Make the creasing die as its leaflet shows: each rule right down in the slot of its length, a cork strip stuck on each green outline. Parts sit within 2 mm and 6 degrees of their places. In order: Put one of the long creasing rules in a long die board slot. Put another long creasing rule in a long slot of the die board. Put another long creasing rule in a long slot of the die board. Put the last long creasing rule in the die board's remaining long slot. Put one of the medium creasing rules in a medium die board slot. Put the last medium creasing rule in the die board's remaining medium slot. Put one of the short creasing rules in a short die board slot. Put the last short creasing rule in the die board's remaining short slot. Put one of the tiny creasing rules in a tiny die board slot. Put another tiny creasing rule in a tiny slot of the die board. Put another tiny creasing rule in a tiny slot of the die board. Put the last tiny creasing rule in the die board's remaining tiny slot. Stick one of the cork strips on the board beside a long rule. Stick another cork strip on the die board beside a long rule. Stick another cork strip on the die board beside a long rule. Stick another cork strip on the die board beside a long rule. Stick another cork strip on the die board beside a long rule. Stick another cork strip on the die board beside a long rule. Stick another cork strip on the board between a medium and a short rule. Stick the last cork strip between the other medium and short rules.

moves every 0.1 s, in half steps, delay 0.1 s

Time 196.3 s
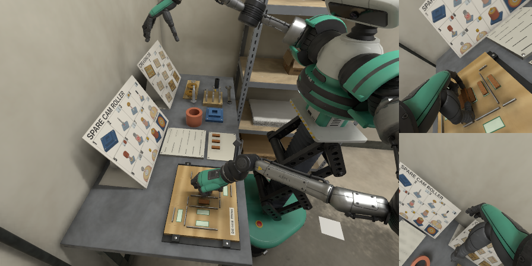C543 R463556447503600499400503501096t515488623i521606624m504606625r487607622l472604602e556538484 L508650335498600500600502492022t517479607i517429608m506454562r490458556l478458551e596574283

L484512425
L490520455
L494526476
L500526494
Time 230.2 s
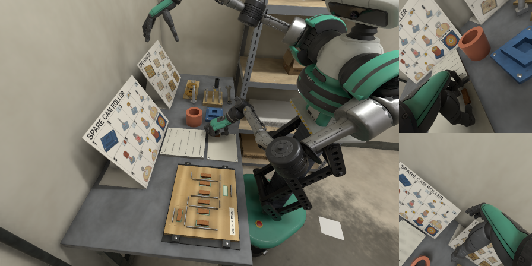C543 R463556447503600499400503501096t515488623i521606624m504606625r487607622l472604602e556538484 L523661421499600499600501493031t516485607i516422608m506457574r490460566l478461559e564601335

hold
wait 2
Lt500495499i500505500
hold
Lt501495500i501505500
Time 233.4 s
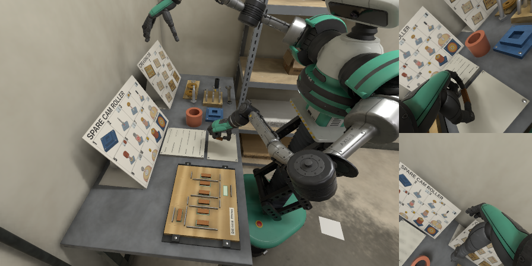C543 R463556447503600499400503501096t515488623i521606624m504606625r487607622l472604602e556538484 L525650403499600500592501461022t517479607i517429608m506455563r490458556l478459551e568589311

L505500438501538498500
L505500438501538498500
L503498437500538500500
L502498439500540500500
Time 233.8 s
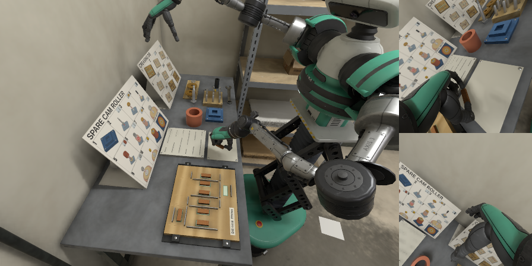C543 R463556447503600499400503501096t515488623i521606624m504606625r487607622l472604602e556538484 L525650391499600500578500438022t517479607i517429608m506455563r490458556l478459551e576582299

L502500439500540500500
L502500439500538500500e522454470
L503500437500538500500e523460475
L501500438500538500500
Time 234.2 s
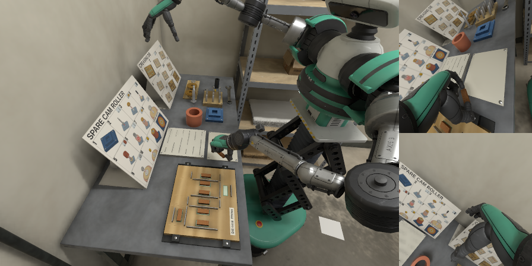C543 R463556447503600499400503501096t515488623i521606624m504606625r487607622l472604602e556538484 L526650379499600500559501419022t517479607i517429608m506455563r490458556l478459551e582573291

L501500438501538498500
L502500439501538498500
L502498439500540500500
L504500439500540500500
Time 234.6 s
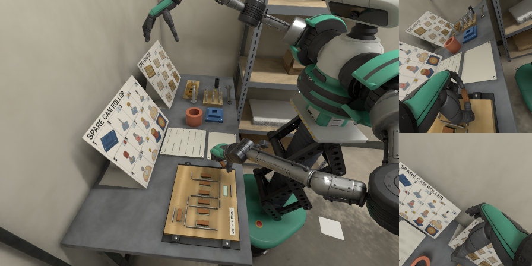C543 R463556447503600499400503501096t515488623i521606624m504606625r487607622l472604602e556538484 L526650366499600500536501407022t517479607i517429608m506455563r490458556l478459551e586569287

L504500439500540500500
L505500438500540500500
L504500435500538500500
L503508437498530499500
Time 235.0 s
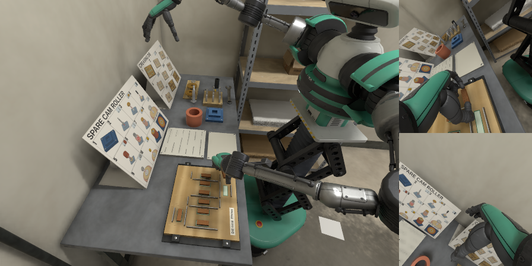C543 R463556447503600499400503501096t515488623i521606624m504606625r487607622l472604602e556538484 L527650354498600501509501400022t517479607i517429608m506455563r490458556l478459551e590569285

L503514443498522499500
L504524461499512497500
L501526481
L501524496500502500500
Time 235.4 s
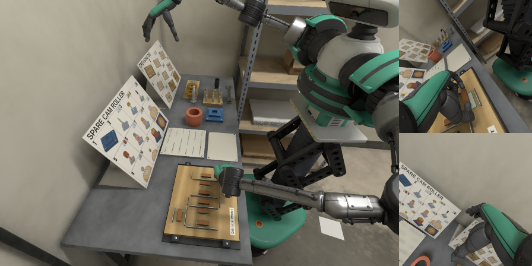C543 R463556447503600499400503501096t515488623i521606624m504606625r487607622l472604602e556538484 L528652343498600501493500400022t517479607i517429608m506455563r490458556l478459551e591570285

L500518500
hold
L500502500
hold
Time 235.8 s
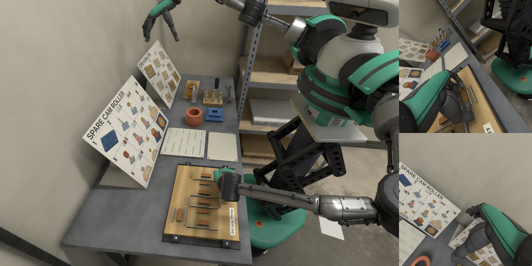C543 R463556447503600499400503501096t515488623i521606624m504606625r487607622l472604602e556538484 L528657342499600501492501400022t517479607i517429608m506455563r490458556l478459551e590572286

hold
hold
L500500500498500493500e488492504
L498500499499500487500e479496509
L498500499498500484500
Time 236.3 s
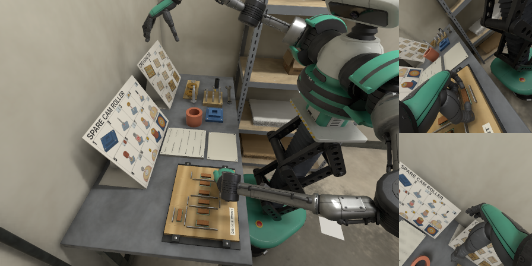C543 R463556447503600499400503501096t515488623i521606624m504606625r487607622l472604602e556538484 L528657342501600500492500400022t517479607i517429608m506455563r490458556l478459551e589571286

L498500499498498484500
L498500499498498484500
L499500502498500484500
L500502500
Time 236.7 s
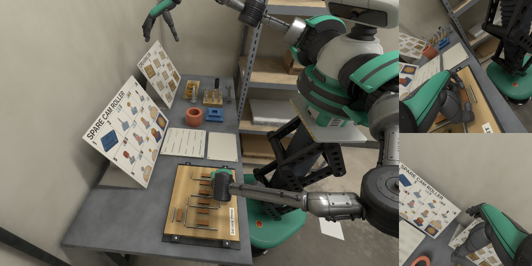C543 R463556447503600499400503501096t515488623i521606624m504606625r487607622l472604602e556539484 L528657342511599499493500400022t517479607i517429608m506455563r490458556l478459551e585572288

L500504500500500496500
L501506498
L500506500
hold
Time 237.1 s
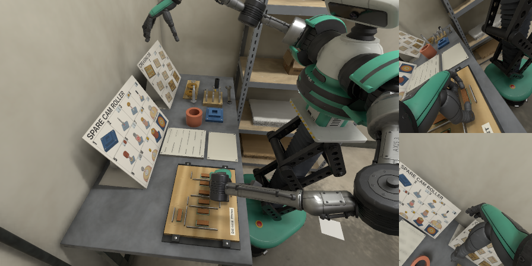C543 R463556447503600499400503501096t515488623i521606624m504606625r487607622l472604602e556539484 L528657342516599499493500400022t517479607i517429608m506455563r490458556l478459551e583573290

hold
hold
Lt500497500i500504499
L502504501t499500500i500501500
Lt500501500i500499500
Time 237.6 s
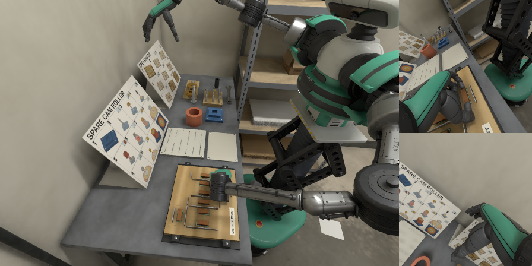C543 R463556447503600499400503501096t515488623i521606624m504606625r487607622l472604602e556539484 L528657342516599499493500400022t517479607i517429608m506455563r490458556l478459551e583573290

L500502500499500502500t500502500i500498500
L503498499501500509500t499503500i500497500
L503494499502502518500t498503500i499496500
L504492500503502525500t499504500i499494500m500501504r500500503l500500502
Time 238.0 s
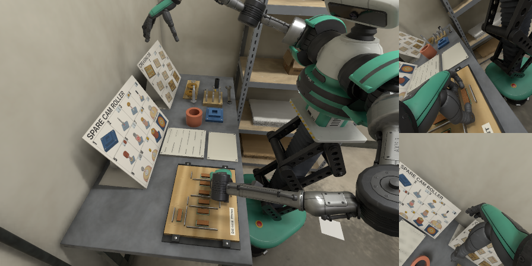C543 R462556447503600499400503501096t515488623i521606624m504606625r487607622l472604602e556539484 L528657342512599499493500400026t516482607i517426608m506455563r490458556l478459551e584573289

L504492500501502524500i499496500m500502507r500501503l500501503
L501490496498500516500m500501507r500502507l501502506
L497486490495500507500m500500506l501501503
L495486479491500501500m500499504r500500504
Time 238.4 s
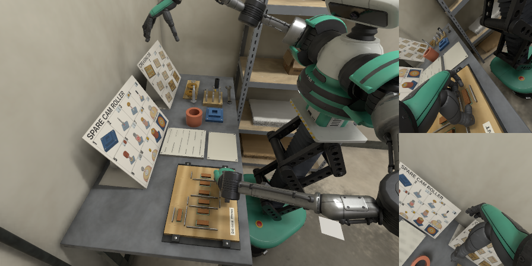C543 R463556447503600499400503501096t515488623i521606624m504606625r487607622l472604602e556539484 L528655341498600499492498400030t516485607i516422608m506457570r490460562l478460555e590571285

L497492469487500499500r500500502l500500502
L498500471489500500500m500500502r500500502
L500506478493500502500r500500502
L500510489496500500500l500500502
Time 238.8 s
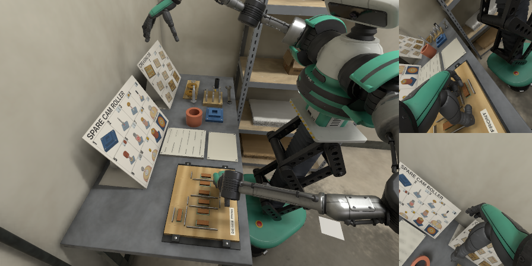C543 R463556447503600499400503501096t515488623i521606624m504606625r487607622l472604602e556539484 L527654336498600492492492401030t516485607i516422608m506457574r490460565l478460558e591569285

L500512496
L500510500
hold
hold
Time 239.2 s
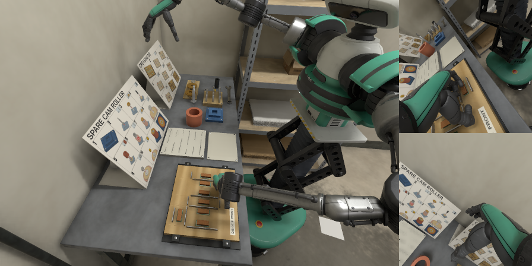C543 R463556447503600499400503501096t515488623i521606624m504606625r487607622l472604602e556539484 L527656335498600490492490401030t516485607i516423607m506457574r490460566l478460559e591570285

hold
L501494498
L500480500i499498502
L497456501i500499501
L496438500500498500500
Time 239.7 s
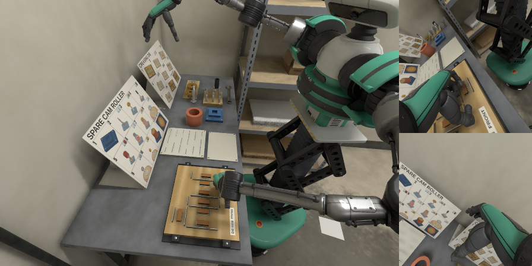C543 R463556447503600499400503501096t515488623i521606624m504606625r487607622l472604602e556539484 L527655335498600490492490401031t516485607i516421608m506457574r490460566l478460559e591569285

L491432501500488500500i500501499
L487436501502476501500
L484448502502468501500
L482458502504464501500e519478490
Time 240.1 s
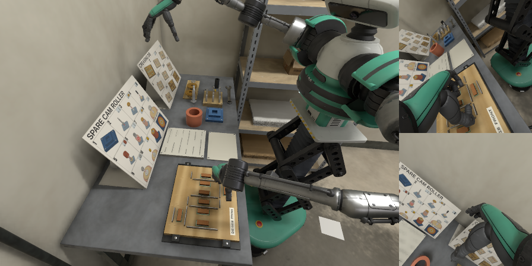C543 R463556447503600499400503501096t515488623i521606624m504606625r487607622l472604602e556539484 L526642335498600490500490400030t516485607i516422607m506457574r490460566l478460559e594566283

L482466502502462501500e516484493
L478466500501460503500e516486493
L478468502501460503500
L474470501503460503500
